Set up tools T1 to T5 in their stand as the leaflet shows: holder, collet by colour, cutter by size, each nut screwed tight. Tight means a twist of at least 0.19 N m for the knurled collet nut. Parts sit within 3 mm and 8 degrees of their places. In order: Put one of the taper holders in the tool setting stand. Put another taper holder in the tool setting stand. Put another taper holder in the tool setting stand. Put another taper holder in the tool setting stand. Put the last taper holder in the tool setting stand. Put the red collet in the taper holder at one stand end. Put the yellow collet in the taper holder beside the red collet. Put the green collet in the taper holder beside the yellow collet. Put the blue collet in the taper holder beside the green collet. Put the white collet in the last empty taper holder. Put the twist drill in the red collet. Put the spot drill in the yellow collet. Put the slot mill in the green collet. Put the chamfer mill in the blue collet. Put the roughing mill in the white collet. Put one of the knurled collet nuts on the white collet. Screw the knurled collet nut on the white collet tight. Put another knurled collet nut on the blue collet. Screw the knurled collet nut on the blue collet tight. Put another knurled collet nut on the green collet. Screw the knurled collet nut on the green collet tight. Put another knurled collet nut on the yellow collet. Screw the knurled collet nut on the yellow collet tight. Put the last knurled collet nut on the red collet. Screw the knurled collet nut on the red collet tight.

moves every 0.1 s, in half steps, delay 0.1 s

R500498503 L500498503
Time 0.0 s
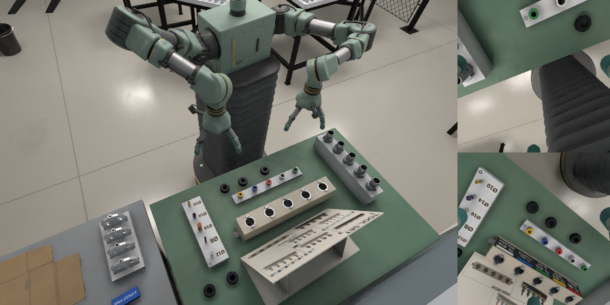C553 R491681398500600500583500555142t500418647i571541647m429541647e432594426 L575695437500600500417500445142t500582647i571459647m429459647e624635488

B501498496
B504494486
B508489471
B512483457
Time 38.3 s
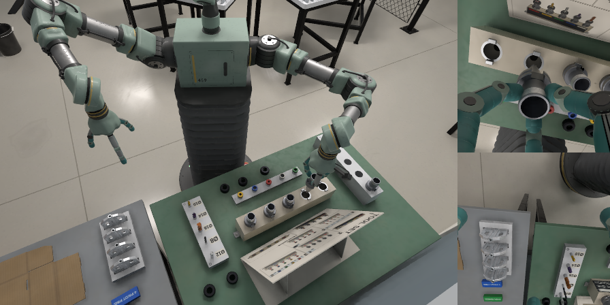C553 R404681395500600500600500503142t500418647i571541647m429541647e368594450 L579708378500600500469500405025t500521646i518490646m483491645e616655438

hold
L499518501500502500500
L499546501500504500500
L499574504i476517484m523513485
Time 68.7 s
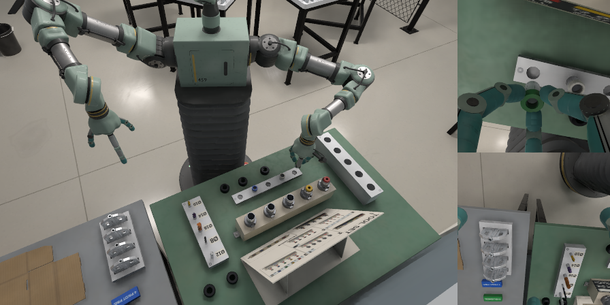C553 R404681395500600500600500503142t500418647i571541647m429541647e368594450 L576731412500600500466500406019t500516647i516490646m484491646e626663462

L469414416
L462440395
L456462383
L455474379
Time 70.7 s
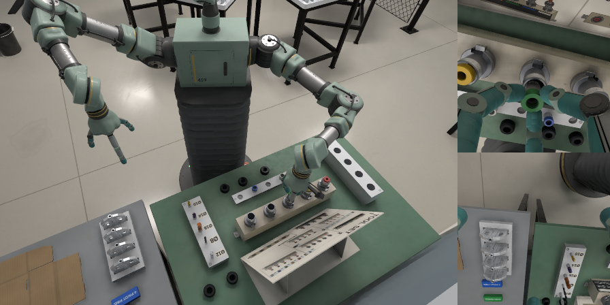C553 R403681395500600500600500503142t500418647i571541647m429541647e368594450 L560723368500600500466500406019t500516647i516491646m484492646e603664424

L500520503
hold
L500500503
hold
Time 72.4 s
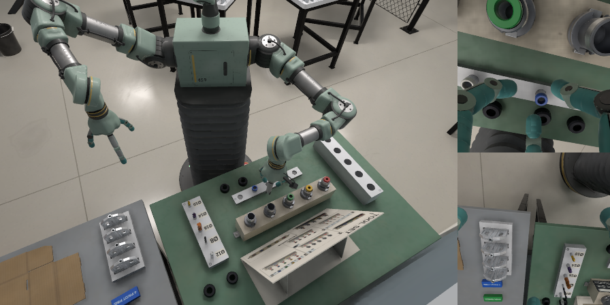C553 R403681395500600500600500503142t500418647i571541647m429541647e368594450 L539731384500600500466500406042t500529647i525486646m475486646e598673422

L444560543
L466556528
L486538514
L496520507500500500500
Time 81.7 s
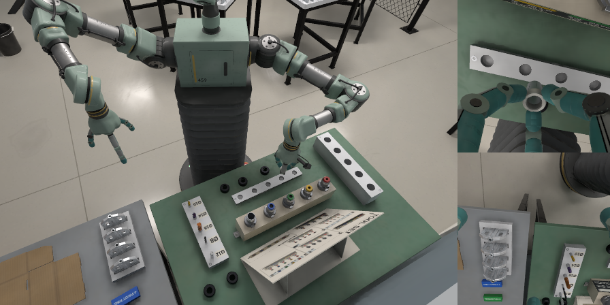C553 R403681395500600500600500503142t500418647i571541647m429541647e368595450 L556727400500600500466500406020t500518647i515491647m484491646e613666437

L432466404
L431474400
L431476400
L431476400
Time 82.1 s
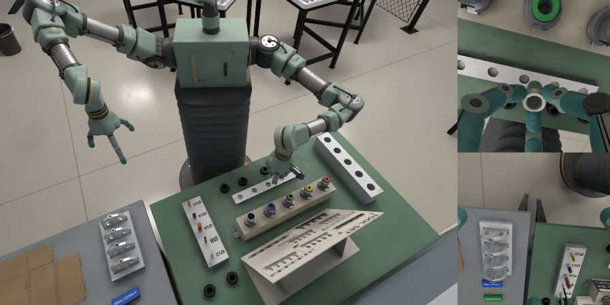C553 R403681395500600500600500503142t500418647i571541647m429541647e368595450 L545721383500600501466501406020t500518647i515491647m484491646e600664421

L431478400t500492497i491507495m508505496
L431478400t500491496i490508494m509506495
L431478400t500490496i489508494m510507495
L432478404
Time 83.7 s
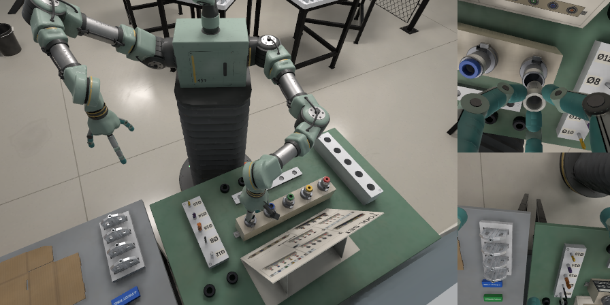C553 R403681395500600500600500503142t500418647i571541647m429541647e368595450 L522718349500600500466500406019t500518647i515492647m484491646e569660402

L501532501e491532503
L501534504
L503530503
L501520504
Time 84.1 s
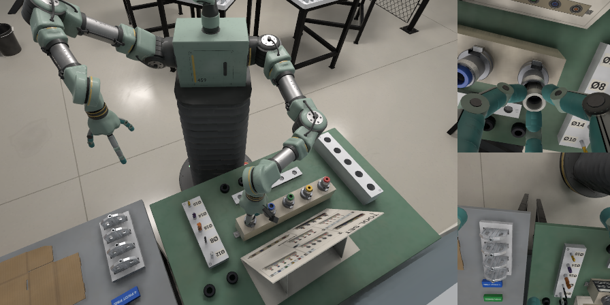C553 R403681395500600500600500503142t500418647i571541647m429541647e368594450 L522724349500600500466500406019t500518647i515492647m484491646e568665403

hold
hold
hold
L500500503500498500500t500496498i496503498m503502498
L500496503t500499500i499500500m500501500
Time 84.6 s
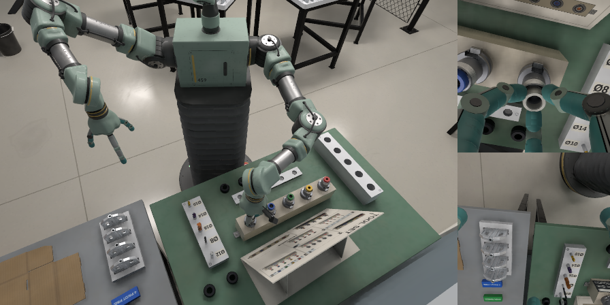C553 R403681395500600500600500503142t500418647i571541647m429541647e368594450 L522725349500600500466500406020t500518647i515492647m484491646e568665403

L501478501t500501500i501499500m499499500
L501456501499502501500t500503500i502499500m497499500
L503442503t500504500i503499500m497498500
L503444503t500508500i508496500m493496500
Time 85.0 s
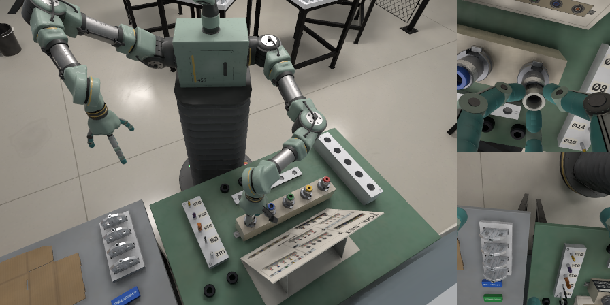C553 R403681395500600500600500503142t500418647i571541647m429541647e368594450 L521721349500600500466500406024t500521647i517491647m482490646e569662402

L501462504500500500500t500508499i509495499m493496500
Li506496499
Lt500503500
hold
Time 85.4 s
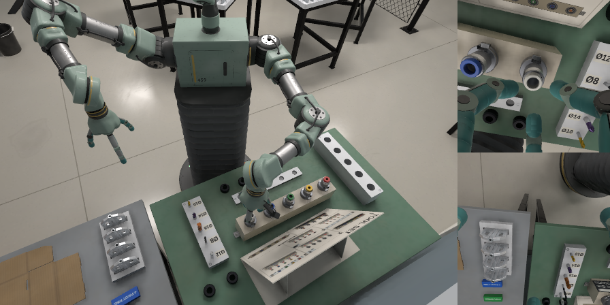C553 R403681395500600500600500503142t500418647i571541647m429541647e368594450 L521716349500600500466500406042t500529646i525486646m475486646e569659402

hold
hold
hold
L503496503
L504496501
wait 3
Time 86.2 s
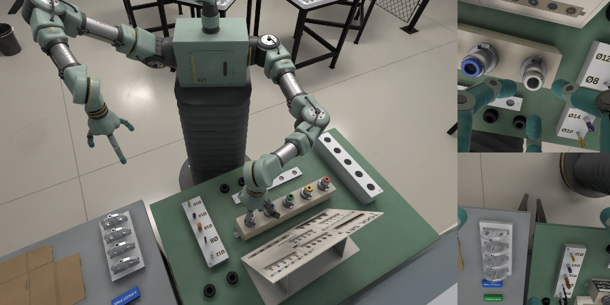C553 R403681395500600500600500503142t500418647i571541647m429541647e368594450 L522716349500600500466500406042t500530647i525486646m475486646e569659402

B500500499
B502498493
B505494480
B509489465
B512485451
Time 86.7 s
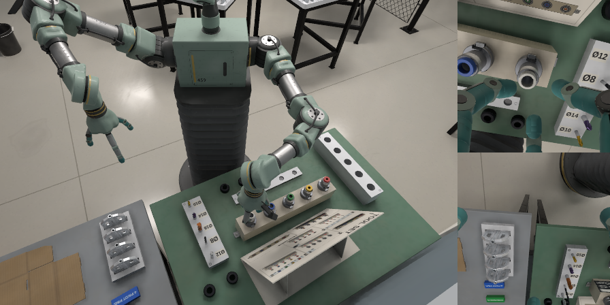C553 R399681397500600500600500499142t500418647i571541647m429541647e363594454 L516715347500600500463500407042t500530647i525486646m475486646e561659396

B515481440
B517478432
B518476426
B518476424
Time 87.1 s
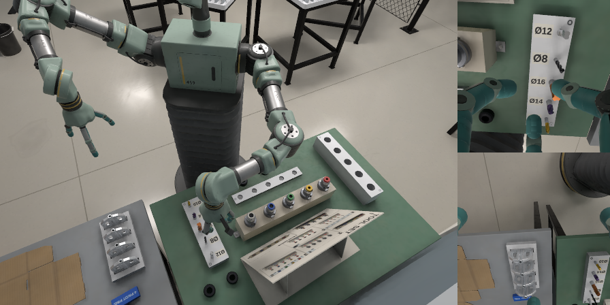C553 R373682407500600500598500481142t500418647i571541647m429541647e348594471 L479716337500600500447500415042t500530647i525486646m475486646e532659376

B517476425
B517478429
B515480436
B513483446
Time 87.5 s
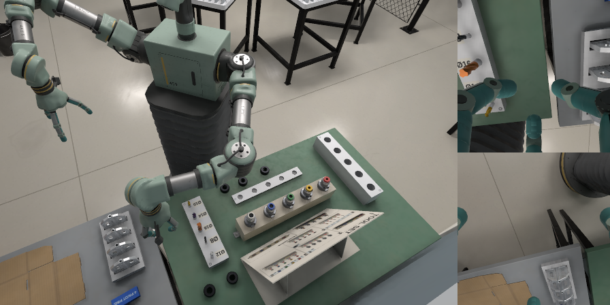C553 R347682426501600500592499461142t500418647i571541647m429541647e337594493 L435715335500600500430500429042t500530647i525486646m475486646e497659362

B510487459
L507498502 B507492473
B503496487
hold
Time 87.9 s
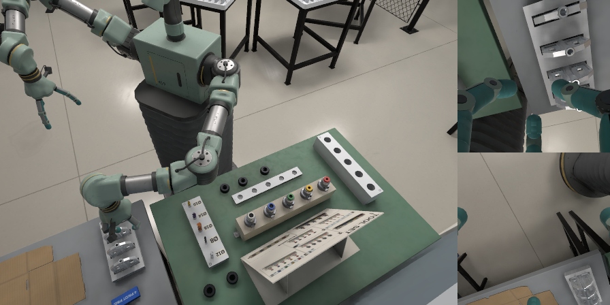C553 R335682437501600500588499452142t500418647i571541647m429541647e334594502 L414716337501600500423500436042t500530647i525486646m475486646e483659359

hold
hold
hold
hold
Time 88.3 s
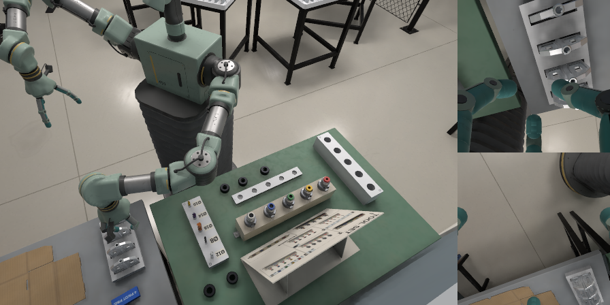C553 R336681438500600500587500451142t500418647i571541647m429541647e333594503 L414716337500600500423500437042t500530647i525486646m475486646e481659359

R501498501 L534504500500518500500t500499500
L572510497500536500500t500495499i495503499m505502499
L608518493500552500500t500496500i498501500m502501500
L619520493500560500500t500498499i498501499m502501499
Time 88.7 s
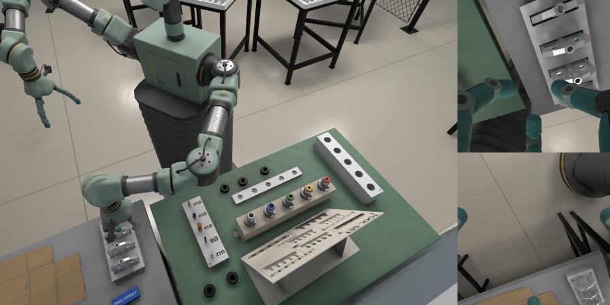C553 R335682438501600500587500451142t500418647i571541647m429541647e333594503 L420717337500600500415500447038t500527646i523487646m477486646e491659357

L622522493500564500500t500495498i494503498m506503498
L622522493500564500500t500499500i499500500m500500501
L620522495500564500500t500497499i496502499m503502499
L620522495501564499500t500494499i494504498m506504498
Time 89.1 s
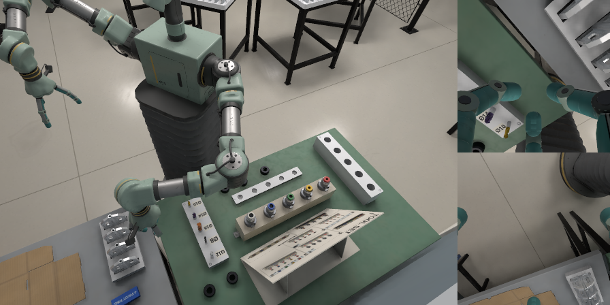C553 R336681437500600500587500451142t500418647i571541647m429541647e333594503 L441721335500600499402500483031t500524646i520488645m479488646e511659357

L620522495501564499500t500500501i500500501m501501500
L622522493501564499500t500503502i504498502m497498502
L622522493500564500500
L617522495500564500500
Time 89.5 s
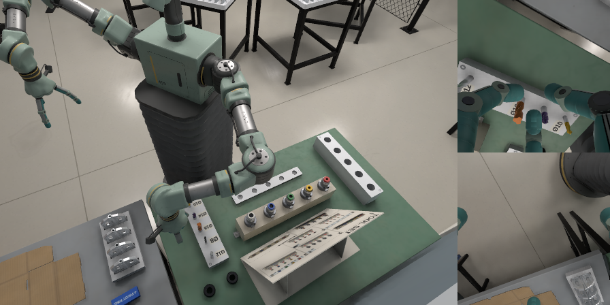C553 R336681437500600500587500451142t500418647i571541647m429541647e333594503 L462725334500600500402500522030t500524647i520489646m480489646e529658362

L600524497500558500500t500501500
L576524498500548500500
L545516498500530500500
hold
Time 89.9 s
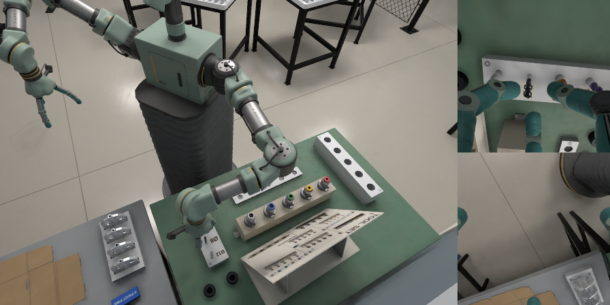C553 R336681437500600500587500451142t500418647i571541647m429541647e333594503 L479730333500600499415500553034t500525647i522488646m479487647e541658366

hold
hold
R500498503
hold
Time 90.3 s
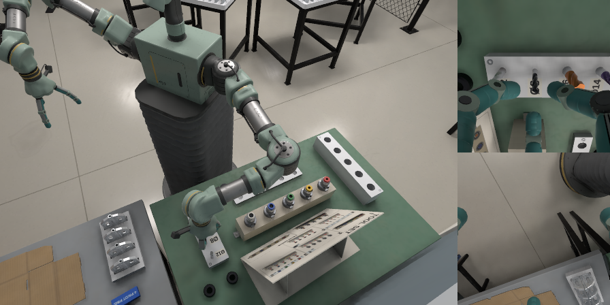C553 R336681437500600500587500451142t500418647i571541647m429541647e333594503 L480731332500600500417500555034t500525647i522488646m479487647e541658366

hold
L500498503
L497498503
hold
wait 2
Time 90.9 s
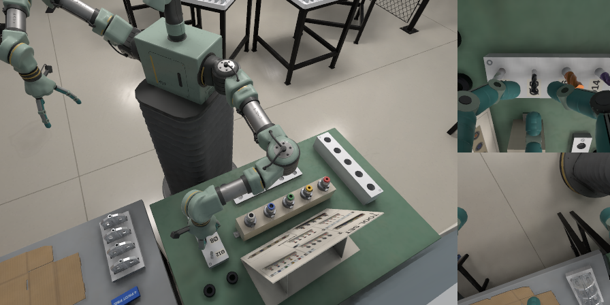C553 R336681437500600500587500451142t500418647i571541647m429541647e333594503 L480731332500600500417500555034t500525647i522488646m479487647e541658366

L503516503t500495500i497502500m503502500
L503538503i496502500m504503500
L501556504t500495500i496502500
L500560503t500495500i496502500m504503500
L499558501500500500500t500495500i496502500m504502500
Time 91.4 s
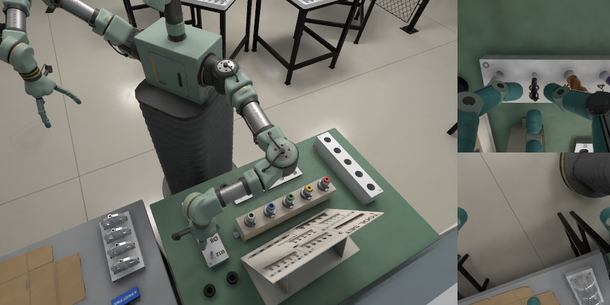C553 R336681437500600500587500451142t500418647i571541647m429541647e333594503 L480738332500600500417500555025t500520647i518490646m482490647e540662366

L501554501t500495500i496502500m504502500
L501536501t500495500i496502500m505502500
Lt500495500i496503500m505502500
L500502503t500495500i496503500m505503500
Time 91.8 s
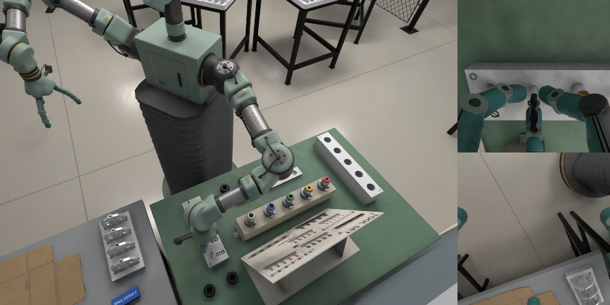C553 R336681437500600500587500451142t500418647i571541647m429541647e333594503 L480746332500600500417500555013t500513647i514492647m487492647e538666366

Lt500495500i496503500m505503500
Lt500495500i495502500m505503500
Lt500500499i495502500m501501500
Lt500497498i497502498m504503497
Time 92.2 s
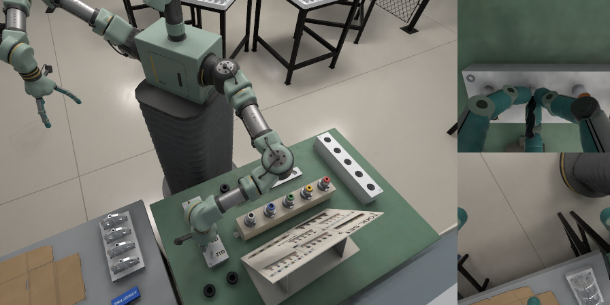C553 R336681437500600500587500451142t500418647i571541647m429541647e333594503 L480747333500600500417500555005t500509648i510494647m491494648e538666366

Lt500494496i493504495m509505494
Lt500495498i496502497m507503496
Lm506503497
hold
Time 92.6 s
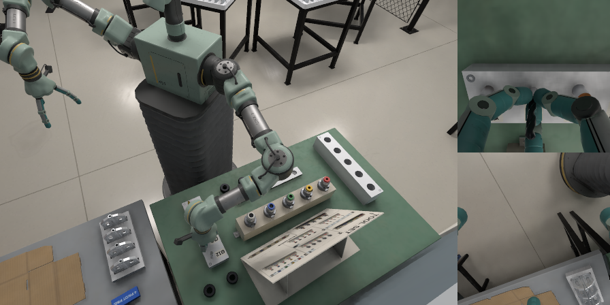C553 R336681437500600500587500451142t500418647i571541647m429541647e333594503 L480747332500600500417500555004t500509646i510495647m491495647e538666366

L501492501
L501466501
L501436501
L507404507500498500500
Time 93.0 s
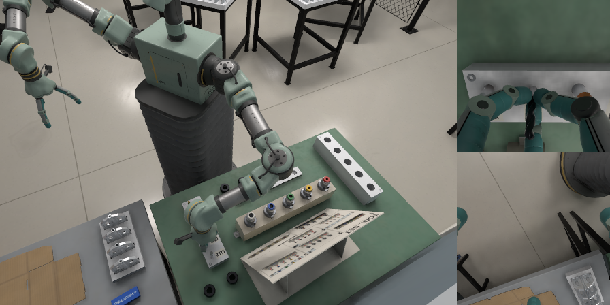C553 R336681437500600500587500451142t500418647i571541647m429541647e333594503 L480744332500600500417500555004t500509647i510495647m491495647e539664366

L521388516500496500500
L545390532500490500500
L569406548500486500500t500495498i494503497m506504497
L590436561501480499500i493503496m507505496
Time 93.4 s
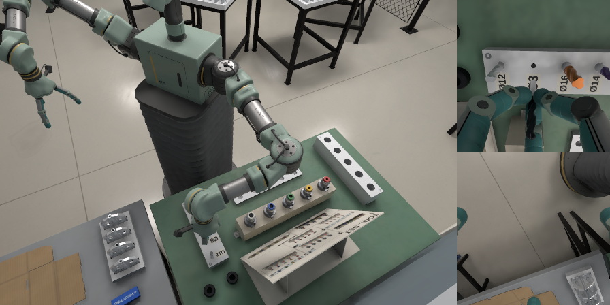C553 R336681437500600500587500451142t500418647i571541647m429541647e333594503 L485726335500600499415500552004t500508647i510495647m491495647e548655370

L601460569501478499500i493504496
L607476572501476499500t500495497
L608482574500476500500
L608484574500474500500t500495498i494503497m507504496
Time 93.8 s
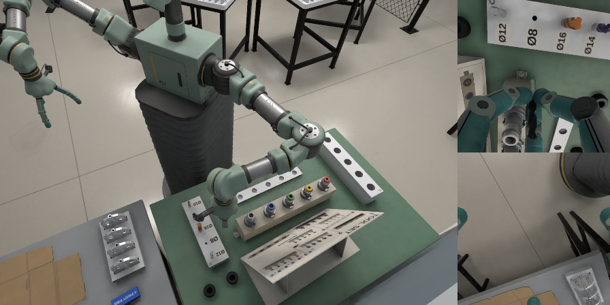C553 R336681437500600500587500451142t500418647i571541647m429541647e333594503 L502719347500600499409500540003t500508647i509495646m491495647e565652384

L609486575500474500500t500496499i495502498m506504497
L609486575501476499500
L609486575503476500500t500496498
L608484574503476500500i495503497
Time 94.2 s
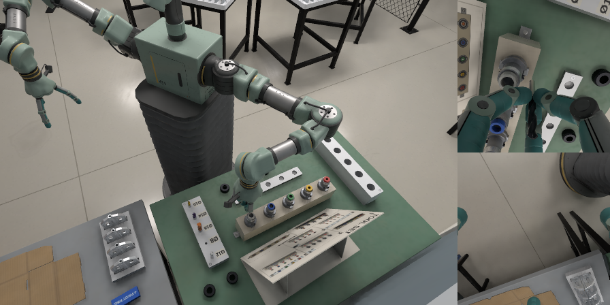C553 R336681437500600500587500451142t500418647i571541647m429541647e333594502 L522717360500600499403500526004t500508647i510495647m491495647e580651404

L609484572500474500500
L611484568500476500500e545492626
L614484565500474500500e535494628
L617484560501476499500e525492621
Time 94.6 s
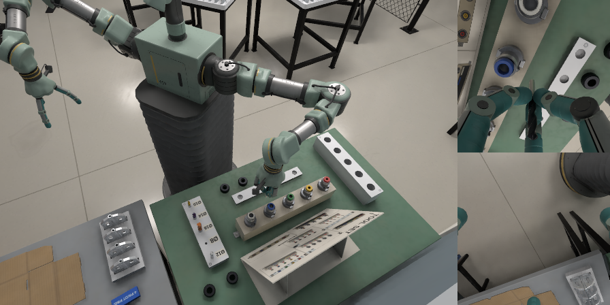C553 R336681437500600500587500451142t500418647i571541647m429541647e333594502 L541715372500600500401500511004t500508647i510495646m491495647e589649427

L621484553501474499500e517490612
L622486546501476499500
L624484538500474500500
L625486534499476499500
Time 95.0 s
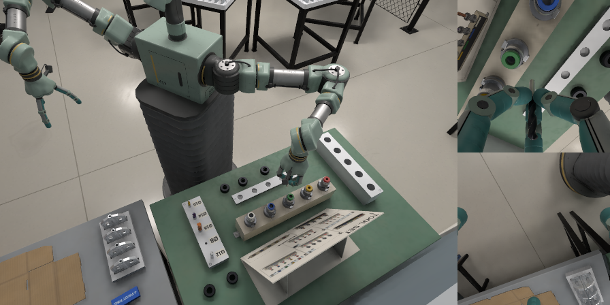C553 R336681437500600500587500451142t500418647i571541647m429541647e333594502 L562712380500600500400500496004t500508647i510495646m491495647e591647446

L627484530499476499500e498486564
L628484526500476497500e497486545
L624486524500476500500e497490531
L607492521500478500500e498494516
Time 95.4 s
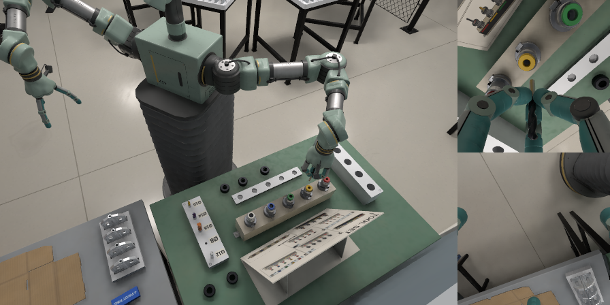C553 R336681437500600500587500451142t500418647i571541647m429541647e333595502 L585710385500600500402500481004t500508647i510495646m491495647e591645455

L583500517500484500500e498496513
L549508511e500502503
L523510506500496497500e500506503
L503504503
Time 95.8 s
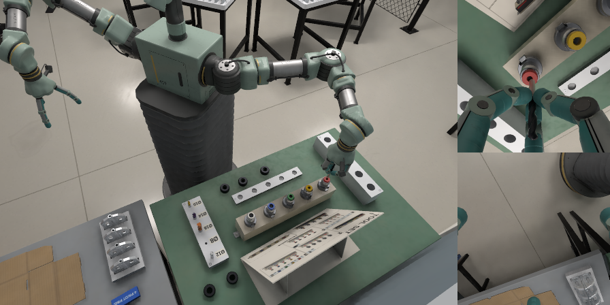C553 R336681437500600500587500451142t500418647i571541647m429541647e333595502 L599711387499600500404499472004t500508647i510495646m491495647e591645457

hold
hold
hold
L499502504
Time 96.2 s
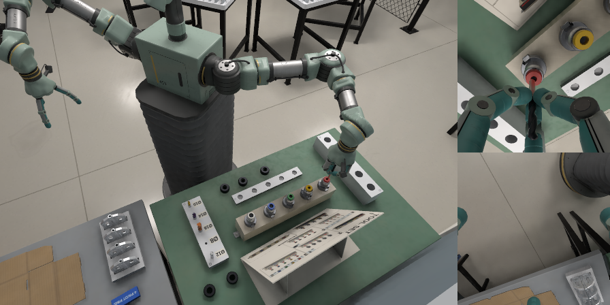C553 R336681437500600500587500451142t500418647i571541647m429541647e333595502 L599711387500600500404500472004t500508647i510495646m491495647e591645457

L497506506
L497512506
L496516504
L497526503
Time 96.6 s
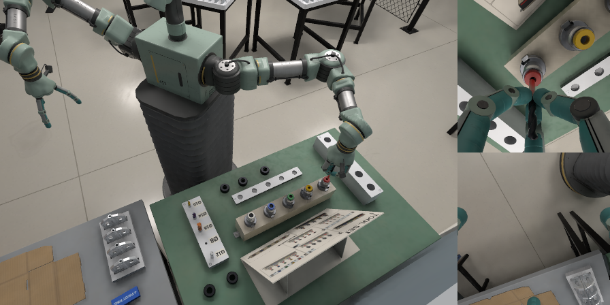C553 R336681437500600500587500451142t500418647i571541647m429541647e333595502 L598714388500600500404500472004t500508647i510495646m491495647e591646457

L499534501
L499540501
L499540501
L500528503e501520499
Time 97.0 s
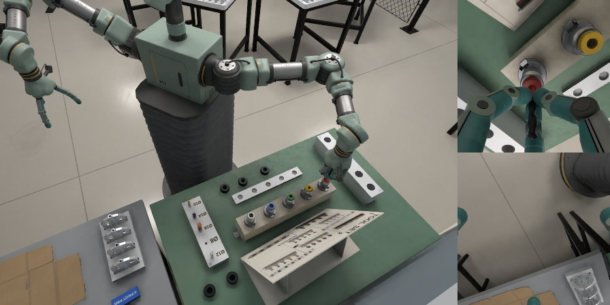C553 R336681437500600500587500451142t500418647i571541647m429541647e333595502 L598721387500600500404500472004t500508647i510495646m491495647e591649456

hold
L500502503
hold
hold
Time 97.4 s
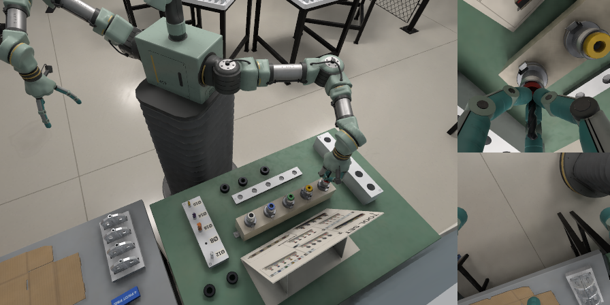C553 R336681437500600500587500451142t500418647i571541647m429541647e333594502 L598723387500600500404500472004t500508647i510495646m491495647e591651456

Lt500497498i497502498m505503497
L500492503500498500500t500499499i499501499m502501499
L500466503t500501500i501500500m499500500
L500434503500500500500t500502500i502499500m498499500
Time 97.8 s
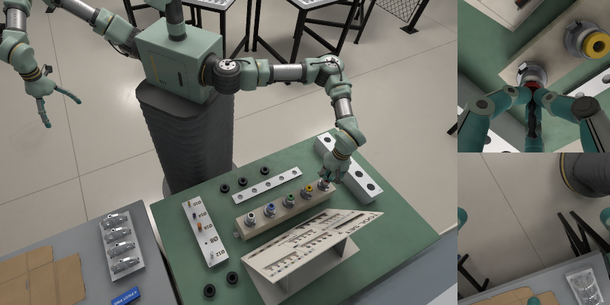C553 R336681437500600500587500451142t500418647i571541647m429541647e333594502 L598721387500600500404500471005t500509647i511495647m491494647e591650456

L496400501t500503500i503498500m497498500e497454508
L487390498500504500500t500504500i503498500m496498500
L452424488499510501500t500512500i509494500m490495500
L415470476500516500500t500514500i510494500m489494500
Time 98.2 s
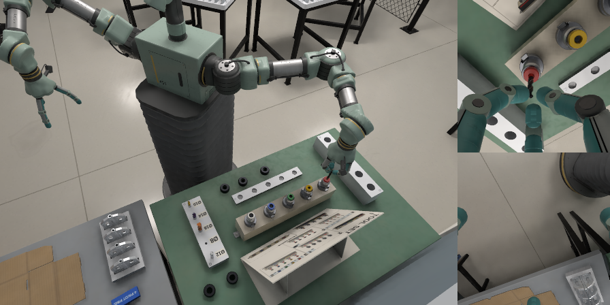C553 R336681437500600500587500451142t500418647i571541647m429541647e333595502 L596705387500600500404500473016t500515647i515492646m486492647e591642457

L387510467500520500500i508495500e505514462
L379524464500522500500e505522448
L379526464500522500500e504526438
L379526467500522500500
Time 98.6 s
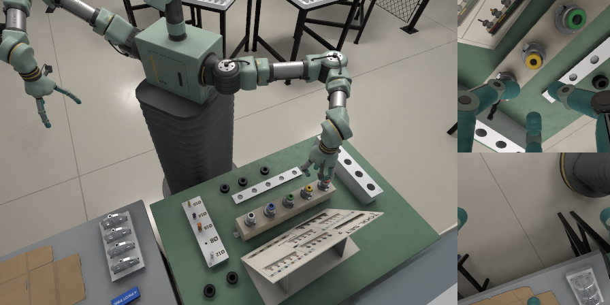C553 R336681437500600500587500451142t500418647i571541647m429541647e333594502 L576708380501600500401501486036t500526647i523487647m477487647e591644449

L379526467500522503500
L379526467500522503500
L377526466499524501500
L377526466500524500500e484518395
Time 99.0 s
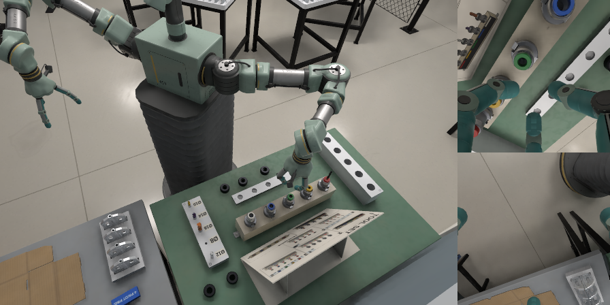C553 R336681437500600500587500451142t500418647i571541647m429541647e333594502 L554713374500600500400500499036t500526647i523487647m477487647e590647434

L379526467500522500500e475522385
L379526467499522501500
L377526469499522501500
L379526473499522501500
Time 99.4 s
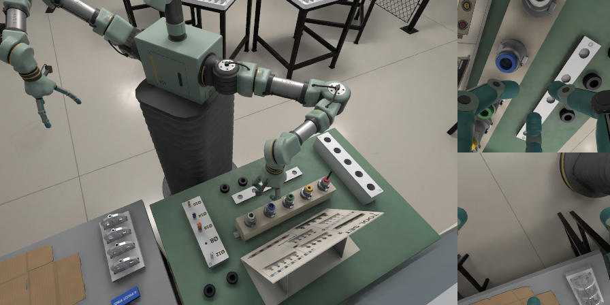C553 R336681437500600500587500451142t500418647i571541647m429541647e333594502 L533718368500600500401500513036t500526647i523487647m477487647e585650414

L376526479500522500500
L374526486500524500500
L374526491500524500500
L374526497499524501500
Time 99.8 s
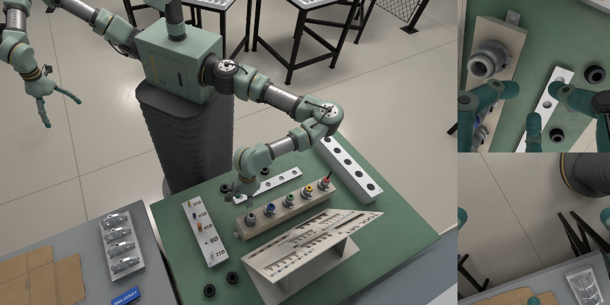C553 R336681437500600500587500451142t500418647i571541647m429541647e333594502 L511723364501600500404501527036t500526647i523487647m477487647e574653393

L374526505500522503500
L374526511500522503500e397520402
L374526517500522500500
L374524520500522500500
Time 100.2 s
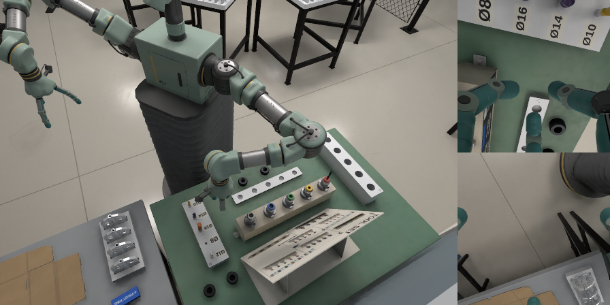C553 R336681437500600500587500451142t500418647i571541647m429541647e333594502 L489729366500600500408500540036t500526647i523487647m477487647e557656376

L375524521499522501500
L379526522499522501500
L398526518499520501500
L422526517500516500500
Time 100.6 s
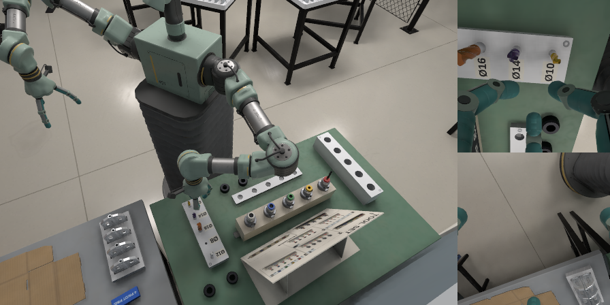C553 R336681437500600500587500451142t500418647i571541647m429541647e333594503 L467733369501600500414501552036t500526647i523487647m477487647e536661364

L455518511
hold
L499500501500502503500
hold
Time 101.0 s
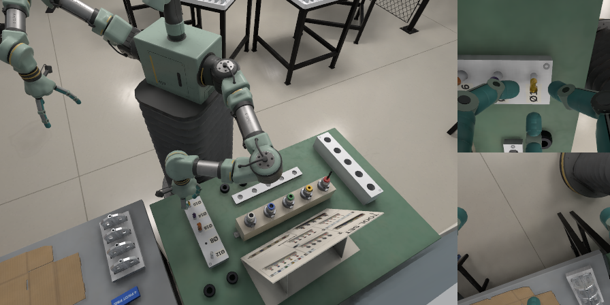C553 R336681437500600500587500451142t500418647i571541647m429541647e333594503 L461736370501600500417501555036t500526647i523487647m477487647e530663362

hold
L501518501500500500500t500495500i496502500m505503499
L501540501
L501556501t500494500i496502500m505503500
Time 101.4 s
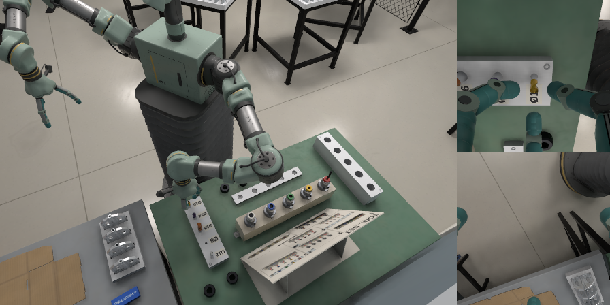C553 R336681438500600500587500451142t500418647i571541647m429541647e333594503 L462739370500600500417500555030t500522647i520488647m480489647e530665363

L501554501t500494500i496502500m504502500
L501536501t500495500i496502500m504502500
Lt500494500i496502500m505503500
L501504501t500495500i496503500m505503500
